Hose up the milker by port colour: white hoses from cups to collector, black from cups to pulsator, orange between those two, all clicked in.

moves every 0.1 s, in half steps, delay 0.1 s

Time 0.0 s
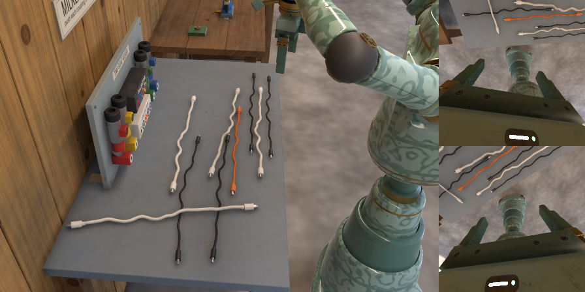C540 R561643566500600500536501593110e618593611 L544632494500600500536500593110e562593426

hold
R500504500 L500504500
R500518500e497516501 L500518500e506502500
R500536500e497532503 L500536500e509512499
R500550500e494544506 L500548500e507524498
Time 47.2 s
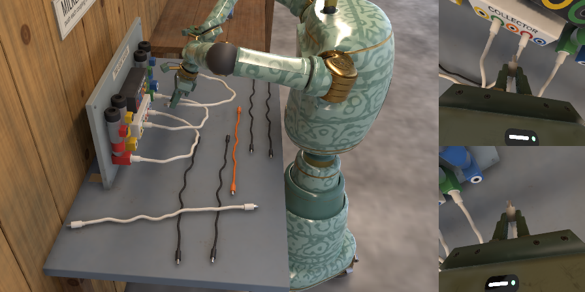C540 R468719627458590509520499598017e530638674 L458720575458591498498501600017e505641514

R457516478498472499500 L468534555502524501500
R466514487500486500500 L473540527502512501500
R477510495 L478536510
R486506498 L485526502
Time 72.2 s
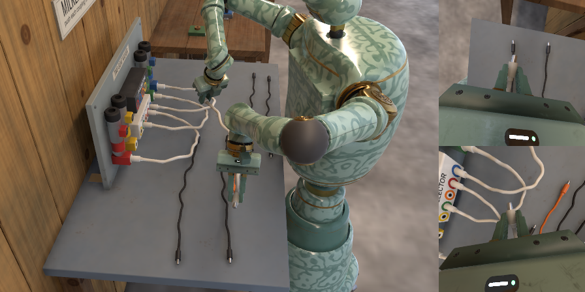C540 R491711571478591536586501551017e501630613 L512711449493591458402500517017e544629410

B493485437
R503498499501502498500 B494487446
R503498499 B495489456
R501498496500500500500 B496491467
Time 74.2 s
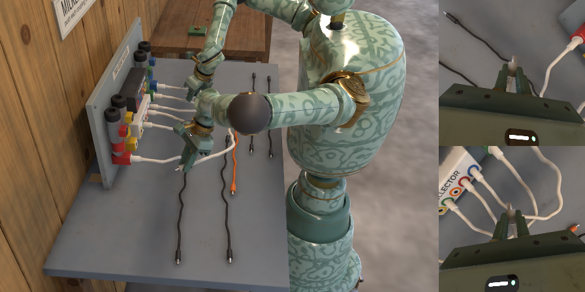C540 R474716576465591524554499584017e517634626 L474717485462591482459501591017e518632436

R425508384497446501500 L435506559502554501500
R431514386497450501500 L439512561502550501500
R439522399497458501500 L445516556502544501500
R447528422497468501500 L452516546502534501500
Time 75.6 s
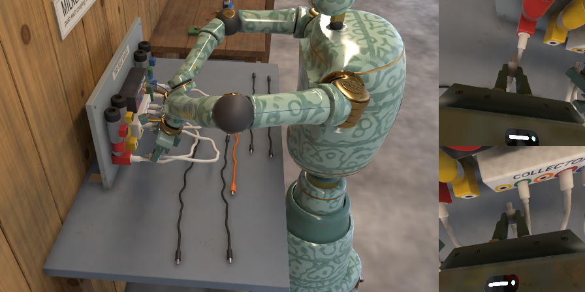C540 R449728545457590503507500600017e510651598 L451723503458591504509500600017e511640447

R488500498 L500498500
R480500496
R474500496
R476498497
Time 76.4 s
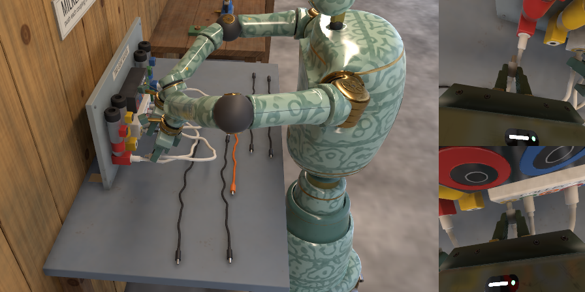C540 R441729544457590503507500600017e510654593 L451723503458591504509500600017e511640447

R491498501500500500500
hold
hold
hold
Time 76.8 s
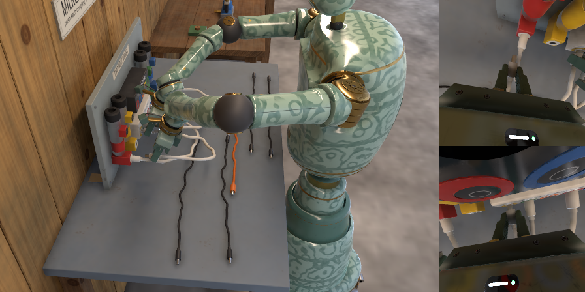C540 R440729544458591503507500600017e510655592 L451723503458591504509500600017e511640447

R489498501
R480498502
R474498502501500504500
R468498502500500506500
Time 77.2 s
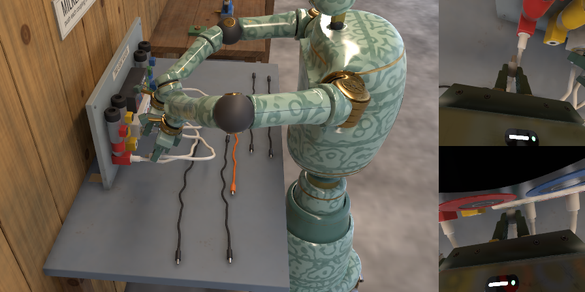C540 R438729544458591503507500600017e510656590 L452723503458591504509500600017e511640447

R465498504
R470498503
R476498503
R484498503
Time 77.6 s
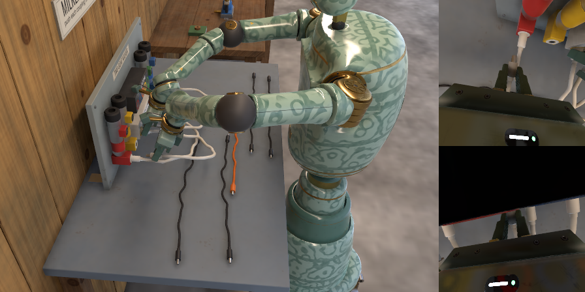C540 R438729545459591503507500600017e511657588 L452723503458591504509500600017e511640447

R495498503500500506500
R504498501499500504500
hold
R504498499
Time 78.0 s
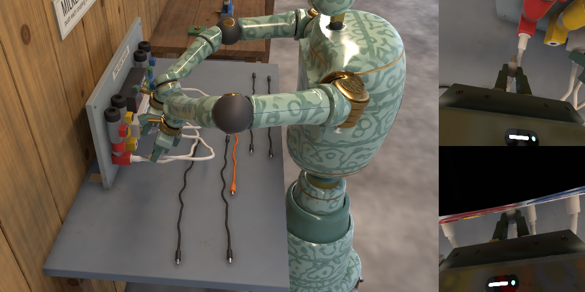C540 R438729545458591503507500600017e510656591 L451723502458591504509500600017e511640447

hold
hold
R504496499500500500509
R506496500500500500510
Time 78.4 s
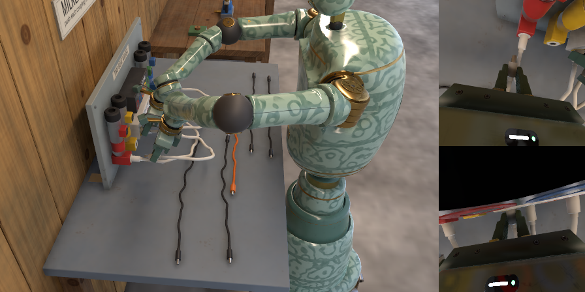C540 R438729545457590503507500600018e510656591 L451723503458591504509500600017e511640447

hold
R506494502
R508488500
R512478502 L501500503
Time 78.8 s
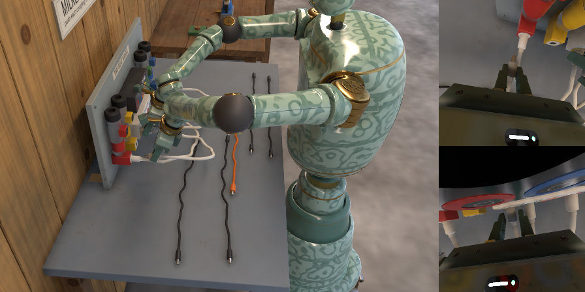C540 R439728545457590503507500600027e510654592 L451723503458591504509500600017e511640447

R522460505 L502500507
R529450515 L499500516
R532458539 L496502539
R532476565e504474575 L493504561
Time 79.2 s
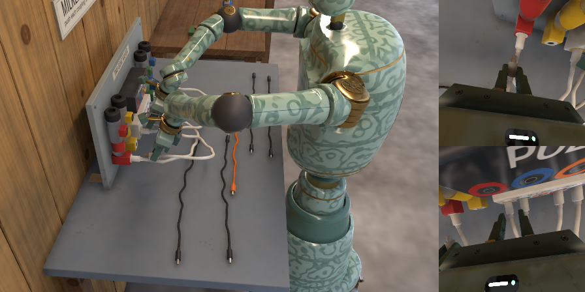C540 R444719548457590503507500600027e510646600 L451724506458591504508500600017e509640451

R532486579 L491506577
R531490583 L490506579
R528492576 L489510570
R524494564 L488514559
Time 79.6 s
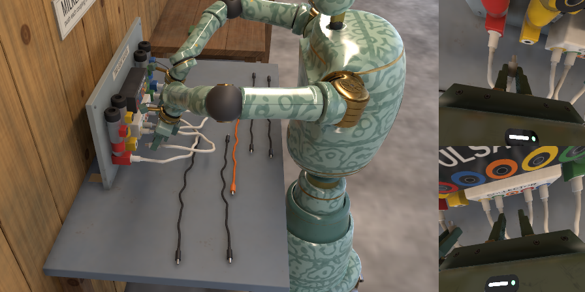C540 R451717564457590502507501600027e513641618 L448726522458591503508500600017e505644465

R515496538 L486518538
R507498517 L484520516
L491512503
L498504499
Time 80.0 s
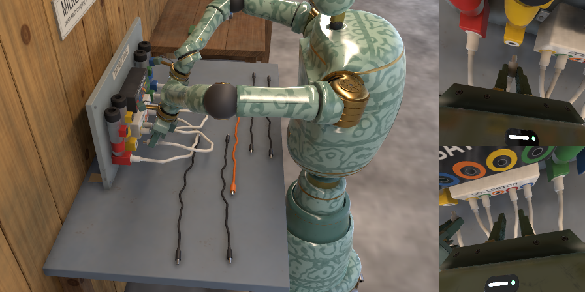C540 R453716570457590502507501600027e515640623 L446730527458591504509500600017e504648471

hold
hold
hold
L497498497
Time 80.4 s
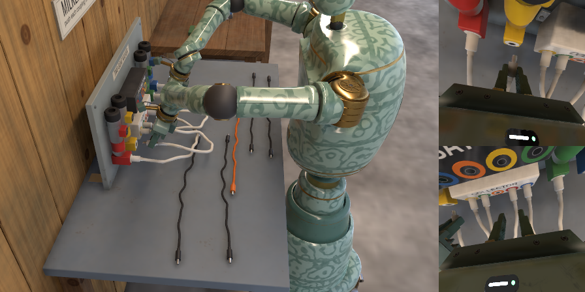C540 R453716570457590503507500600027e515640623 L446730527458591504509500600017e504648471

L492498493
L487498489
L484498491
L483500495
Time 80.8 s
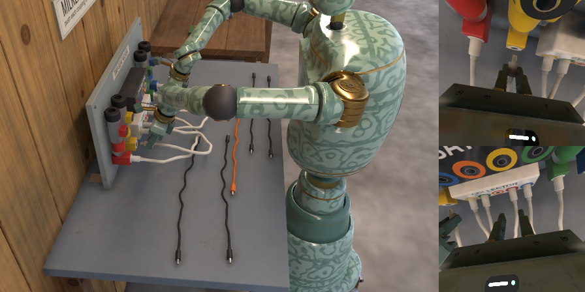C540 R453716570457590503507500600027e515640623 L443730525458591504509500600017e504648470

L484500499
L485498502
L485498502
L487498500
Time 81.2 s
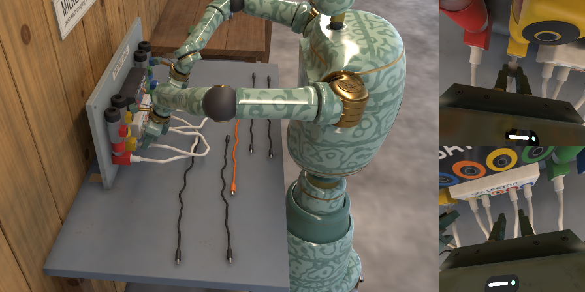C540 R453716570457590503507500600027e515640623 L439730525458591504509500600017e504650472

L489498501
hold
hold
hold
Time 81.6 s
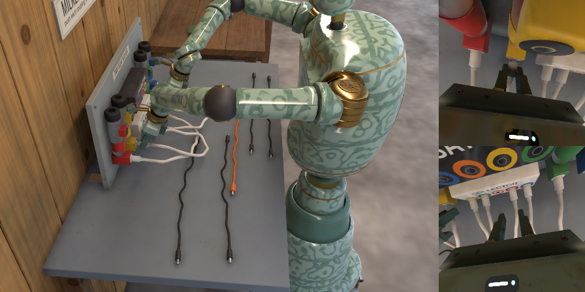C540 R453716570457590503507500600027e515640623 L439730525458591504509500600017e504650472

L489498501
L483498501501500503500
L474498502501500504500
L466500502500500506500
L463500503
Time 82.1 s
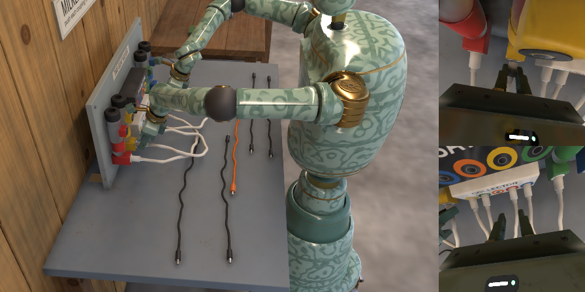C540 R453716569457590503507500600027e515640623 L437730525459591504509500600017e504652474

L466498502
L472498502
L481498500
L492498500501500504500
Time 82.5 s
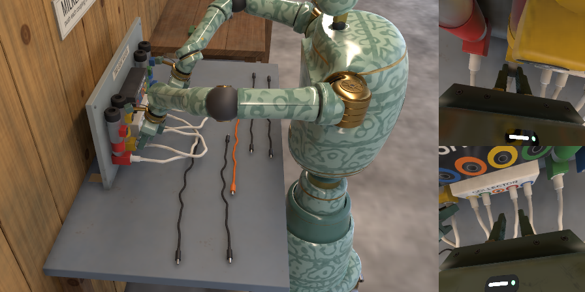C540 R454716569457590503507500600027e515640623 L437730525459591503509500600017e504651474

R496502501 L500498500501500503500
L502498501
hold
hold
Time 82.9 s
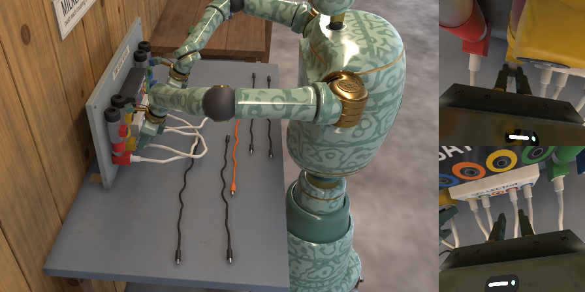C540 R452716570458591503507500600027e515640623 L437730525458591504509500600017e504651473

L502496501500500500510
L504496501
hold
L505494497
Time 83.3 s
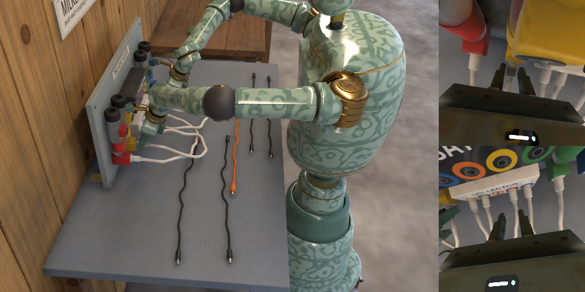C540 R453716570457590503507500600027e515640623 L437729525458591504509500600027e504650473

L509482497
R504498501500502500500 L518470497
R513498506500508500500 L533458494500492500500
R527498513500516500500 L549454484500482500500
